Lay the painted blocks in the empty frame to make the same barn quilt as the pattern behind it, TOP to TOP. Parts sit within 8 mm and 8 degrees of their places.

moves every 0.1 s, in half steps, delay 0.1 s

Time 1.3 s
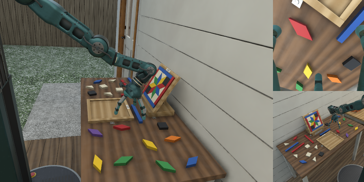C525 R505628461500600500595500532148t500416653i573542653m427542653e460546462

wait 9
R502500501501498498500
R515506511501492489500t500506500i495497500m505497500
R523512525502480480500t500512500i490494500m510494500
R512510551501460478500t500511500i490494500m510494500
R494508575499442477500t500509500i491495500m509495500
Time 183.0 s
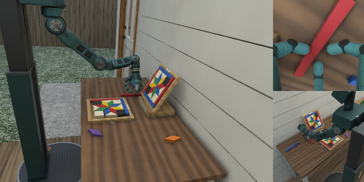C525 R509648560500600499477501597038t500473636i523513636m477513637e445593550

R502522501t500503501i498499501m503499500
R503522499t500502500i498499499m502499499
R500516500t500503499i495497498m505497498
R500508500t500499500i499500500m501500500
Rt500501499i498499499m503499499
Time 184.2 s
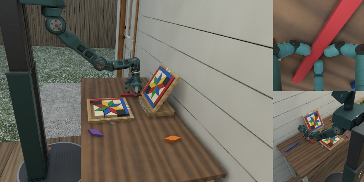C525 R509652561500600500477500597026t500476636i517510635m483510635e445592550

R500486500
R498470499
R486452492500498500500
R466442483500494500500
R436456463498486499500t500506497i498498499m503497498
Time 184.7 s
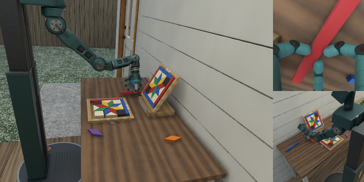C525 R507645560500600500476500597025t500476636i517510635m483510635e444594550

R412478448499480497500
R397490434500476496500
R394490428499474495500
R394490423498478496500i498497499m503497498
R397492423498482499500i498497498m503497497
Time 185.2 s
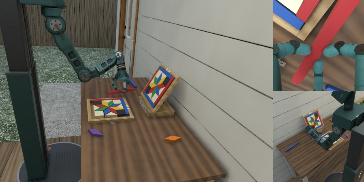C525 R484639545504600500458502591025t500476636i517510635m483510635e423611539

R401494420499488502500i498497498m503497498
R402496417498492503500i498497498m503497498
R407498412499500506500i498497498m503497498
R410500407500510507500t500506496i498497498m502496497
R434502398500518507500i498497498m502496497
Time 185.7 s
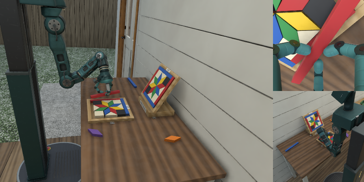C525 R458638523502600500453501588025t500476636i517510635m483510635e398619527

R462506386501524505500i498497498m502496497
R503510382500524504500i498497498m502496498
R539512384499522502500i498497498m502496498
R571512396497516501500i499497498m502496498
R590514406497510501500i499497498m502496498
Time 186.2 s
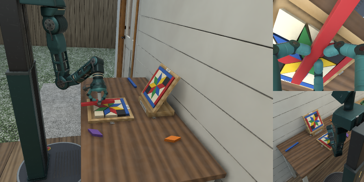C525 R455640494499600502470498595025t500476636i517510635m483510635e396619522

R597512422498506499500i499497499m502496499
R597510435i499497499m502496499
R577508454i499497499m502496498
R553504472i499497499m502496498
R529502486i499497499m502496498
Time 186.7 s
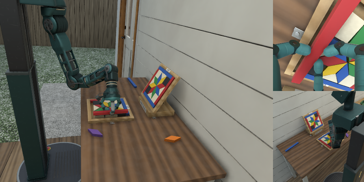C525 R476643477499600502474498596025t500476636i517510635m483510635e416615514

Ri499497499m502496498
Ri499497499m501496498
Rt500506498i496498497m504498497
hold
R502506501501500503500
R502514501504502505500
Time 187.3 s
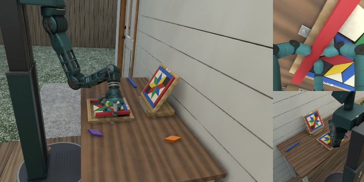C525 R479643476500600501474499597025t500476636i517510635m483510635e419614513

R502518501504502505500
R500518500
R500512504
R495506509
R494502510
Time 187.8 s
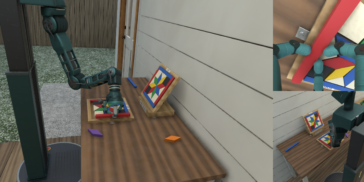C525 R479647477497600503475496597025t500476636i517510635m483510635e419613513

R491502511502500501500
R496502507510500503500
R499502502520500505500
R502502497527500506500
R500502496528500507500t500505498i497498498m503498498
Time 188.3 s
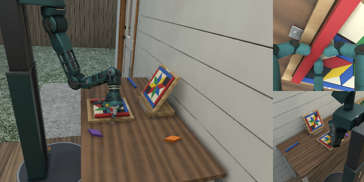C525 R478647479495599510475489596025t500476636i516510635m484509635e419613512

R502502497519500506500t500502499i499499499m501499499
R504500498t500499500i501500500m499500500
Ri501501500m499501500
Rt500498500i502501500m498501500
Rt500497500i502501500m498501500
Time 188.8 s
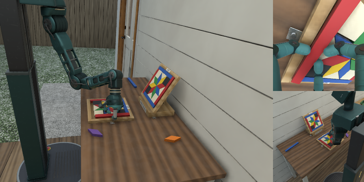C525 R478648479491597524476475594027t500475636i517510635m483510635e423611507

Rt500495500i504502500m496502500
Rt500495501
Rt500495501
Rt500496501
R501494498t500496501
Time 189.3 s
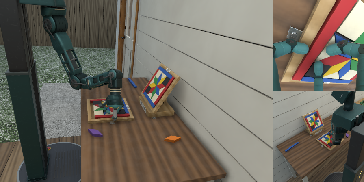C525 R478647479491597524476475594036t500470635i521512635m479512635e423611508

R500484500500498500500i502501501m498501501
R504472514499494497500t500503501
R506468533500488496500m498501501
R510474570500474493500t500504500i501501501
R517486607499460490500t500502500
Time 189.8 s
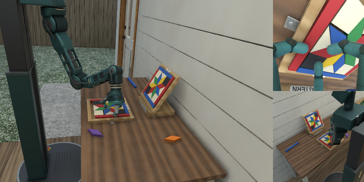C525 R479642483492597523469476592038t500471637i523513636m477513636e424611508

R522494628498452487500
R522496630498450487500t500501500
R521496629498450487500
R522498628499450490500
R522500628499450490500
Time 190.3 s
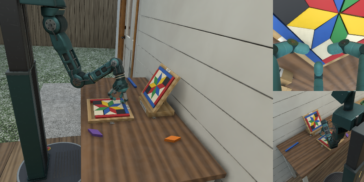C525 R485640516494598517431484571038t500473637i523513636m477513636e420614521

R523500628499450490500
R522502630499452490500
R522504630498454492500
R522506628498456492500
R522508628498456492500
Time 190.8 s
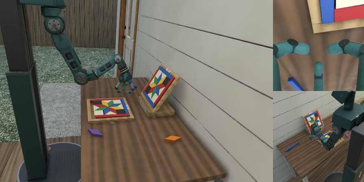C525 R491641549495599511406491534038t500473637i523513636m477513636e420613532

R522508628497458494500
R522510628497460494500
R522512628497462494500
R522514628496464495500
R523514626496466495500
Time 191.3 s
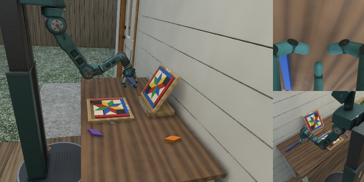C525 R496644583497600505400497498038t500473637i523513636m477513636e426608545

R523514626496466495500
R521514620498470496500
R520512610498474496500
R517510583498480496500
R511506553499486497500
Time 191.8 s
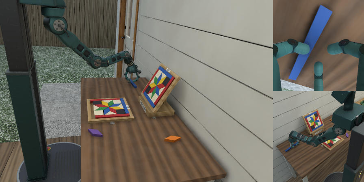C525 R501647614499600500404499471038t500473637i523513636m477513636e435594563

R508504523
hold
hold
R501500498
hold
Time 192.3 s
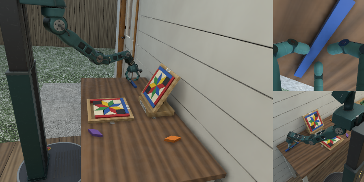C525 R503648618500600500406500467038t500473637i523513636m477513636e437589568

R499508502
R499520502t500502500i499499500m501499500
R499522502t500501500
R500516500t500503498i496498498m504498498
Rt500503500i498499500m502499500
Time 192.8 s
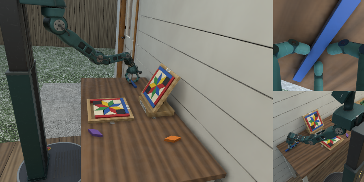C525 R503651619500600500406500467035t500474637i522513636m478513636e437588569

Rt500501499i498499499m502499499
R500500500t500503499i496498498m504498498
Rt500504498i494497497m506497497
hold
Rt500505498i495497498m505497498
hold
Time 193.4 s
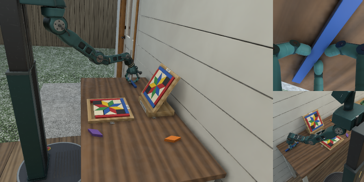C525 R503652619500600500406500467027t500476636i518510634m482510634e437588569

hold
hold
R500488500
R500470500500502500500
R505438499510510499500
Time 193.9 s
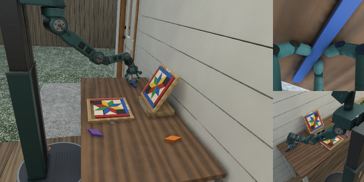C525 R503650619500600500406500467026t500476636i517510635m483510634e437589568

R509414492523522499500
R503414470540546507500
R490432446550568517500
R461458423546580533500
R437476409535582548500
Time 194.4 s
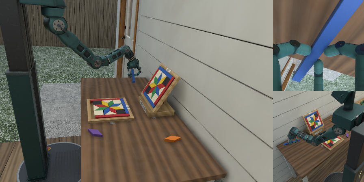C525 R502632612499595530400498505026t500476636i517510635m483510634e434599556

R420488406523580557500
R418488409517578558500
R455474421528580539500
R501456434541586517500
R532442435548590500500
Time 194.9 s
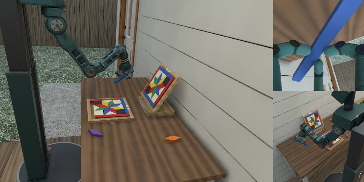C525 R486627592493583555431456557026t500476636i517510635m483510634e429607545

R545434429551590495500
R545430417554590494500
R540428410557588493500
R531432398556588495500
R524438389557586498500
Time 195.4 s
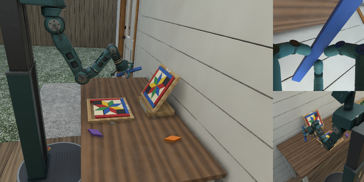C525 R497608573550550571482426565026t500476636i517510635m483510634e420613532

R515446382557584500500
R508456378557582500500
R501468374558582503500
R495480372559580506500
R493494372560580509500
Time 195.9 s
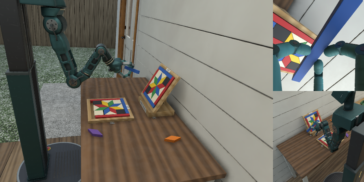C525 R502595541592522532516403518026t500476636i517510635m483510634e410617524

R493508372560580509500
R485522374560580511500
R471534377560580511500
R454542386561580514500
R442550396561580514500
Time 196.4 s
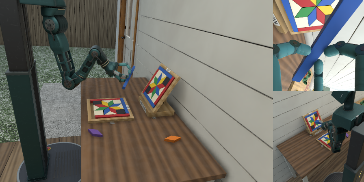C525 R496599503591531470511416447026t500476636i517510635m483510634e405618519

R429556411562580512500
R417564423564582513500
R407568440563582515500
R403572456563582515500
R405568476565582512500
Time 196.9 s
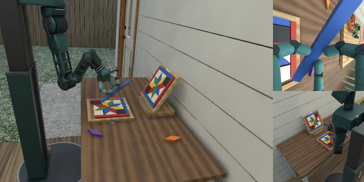C525 R477614482556562445472452417026t500476636i517510635m483510634e400619518

R413562492565584507500
R417560508566584505500
R424560521565582507500
R434560531562574512500
R443558534557562517500
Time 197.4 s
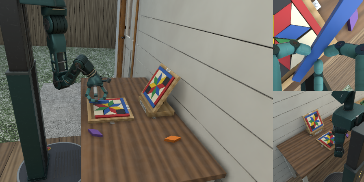C525 R453632482514593467418493443026t500476636i517510635m483510634e391620522

R460546530543544513500
R474532522528526511500
R487516511512512507500
R495504504503504502500
hold
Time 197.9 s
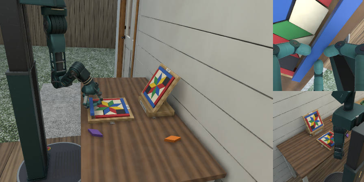C525 R443643489497600499403497474026t500476636i517510635m483510634e388620524

hold
R501508498501498505500
R500516500502496508500t500506497i497497498m502498499
R500520500i497497498m502498499
R500518500501500503500i497497498m502498499
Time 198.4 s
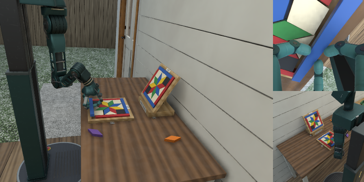C525 R443645490494600500404494473026t500476636i517510635m483510635e388620524

R504512505i497497497m502498498
R509504508i497497497m502497498
R511502509i497497497m502497498
R510500506501500498500i497497498m502497498
R505502503504500489500i497497498m502497498
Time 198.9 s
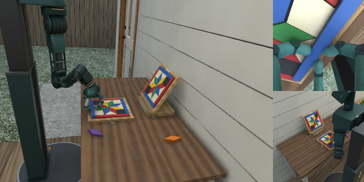C525 R444647491493600500404493473026t500476636i517510635m483510635e388620524

R499504502506500478500i497497498m502497498
R496504502507500472500i497497498m502498499
R497504501506498473500t500504498i498497498m501498499
R496504500504498484500t500502499i499499499m500499499
Rt500499500i501500500m499500500
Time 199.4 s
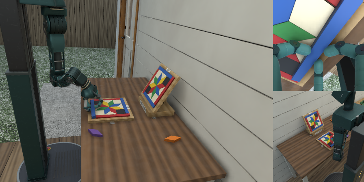C525 R445648491511599505404512473026t500476636i517510635m483510634e383619530

R498500499500500500500t500499500i501501500m498501500
Rt500498500i502501500m498501500
Rt500498500i503501500m497502500
R500500500i504502501m496502501
Ri504502501m496502501
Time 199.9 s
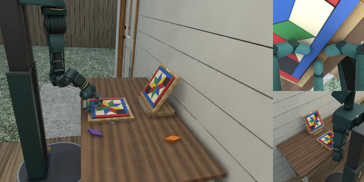C525 R444648491513599506405514473031t500473636i520511635m481511634e383619531

Rm497502502
Ri502501501
R500494500
R501484498
R506462497
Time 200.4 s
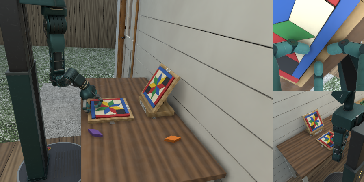C525 R445648491513599506405514473037t500472636i523513636m477513636e383619531

R517436494498502499500t500498500i502501500m497501500
R534412485497504498500t500494503i507504504m493504504
R548396477495504497500t500490508i512507511m488507511
R555398472493506496500t500486514i512507514m488507514
R554410473493506496500
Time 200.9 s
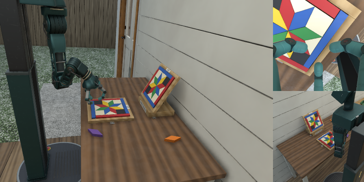C525 R451629488515599503404515475051t500467640i529517641m471517641e393620518

R542434483495504497500
R527458490t500499502
R512480495498502499500
R503494499
hold
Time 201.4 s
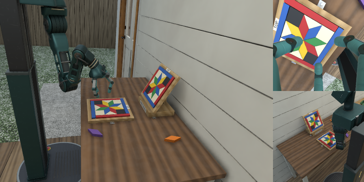C525 R460614483517599498404516478070t500457651i537522651m463522651e408615505

hold
hold
hold
hold
hold
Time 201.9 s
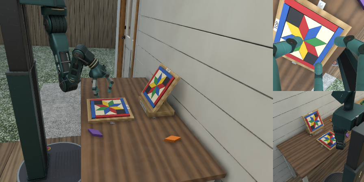C525 R460614483517599498404516478070t500457651i537522651m463522651e408616505

hold
hold
hold
